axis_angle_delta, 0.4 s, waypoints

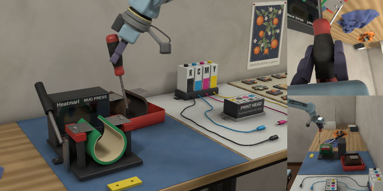R 417 369 296, 29 42 -86, -85 53 -3, 33. Camera -409 760 497, 83 -47 -31, -49 -87 0

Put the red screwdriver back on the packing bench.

position: -4.4 -7.4 -4.0; rotation: -0.67 0.26 0.70 30.2; gripper: 0.0
